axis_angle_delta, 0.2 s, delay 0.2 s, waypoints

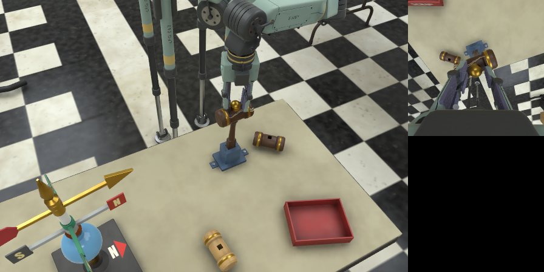R 603 -154 1006, 0 0 -100, -39 -92 0, 37. Base. Camera 1127 -529 1657, -55 30 -78, 46 89 1

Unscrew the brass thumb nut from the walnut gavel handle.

position: 0.0 0.0 -0.1; rotation: 0.00 0.00 -1.00 34.4; gripper: 0.0
base: -0.1 0.0 0.0
